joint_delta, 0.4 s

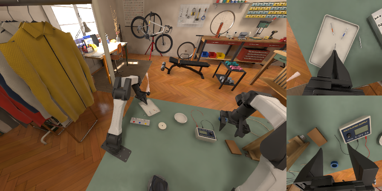R joints 1 24 76 79 89 3, 399 -292 118, 2 1 -100, 4 100 2, 75. L joints -11 41 73 70 64 52, 472 272 51, 2 -45 -89, -90 39 -21, 2. Camera -84 37 655, 69 33 -65, 43 -90 0

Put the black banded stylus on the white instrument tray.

L498508498506488507498
